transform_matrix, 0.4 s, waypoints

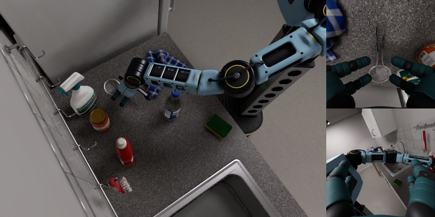R 362 -16 519, -29 96 -7, 89 24 -39, 112, tips 19 -66 131, 19 66 131, -19 66 131, -19 -66 131. L 628 269 56, 25 -8 -97, 53 84 7, 31, tips 19 24 109, 19 -24 109, -19 -24 109, -19 24 109. Camera 528 683 1004, -5 -35 -93, -100 -2 6
right matrix: 0.357 0.889 -0.286 0.362 0.175 0.237 0.956 -0.016 0.918 -0.391 -0.071 0.519; gripper: 0.112; thumb: 0.019 -0.066 0.131; index: 0.019 0.066 0.131; middle: -0.019 0.066 0.131; ring: -0.019 -0.066 0.131
left matrix: -0.811 0.531 0.247 0.628 0.530 0.845 -0.076 0.269 -0.249 0.069 -0.966 0.056; gripper: 0.031; thumb: 0.019 0.024 0.109; index: 0.019 -0.024 0.109; middle: -0.019 -0.024 0.109; ring: -0.019 0.024 0.109

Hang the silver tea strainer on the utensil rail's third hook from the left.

right matrix: 0.357 0.889 -0.286 0.362 0.176 0.237 0.956 -0.016 0.918 -0.391 -0.072 0.519
left matrix: -0.811 0.531 0.246 0.628 0.530 0.844 -0.076 0.269 -0.248 0.069 -0.966 0.051; gripper: 0.028; thumb: 0.019 0.021 0.108; index: 0.019 -0.021 0.108; middle: -0.019 -0.021 0.108; ring: -0.019 0.021 0.108
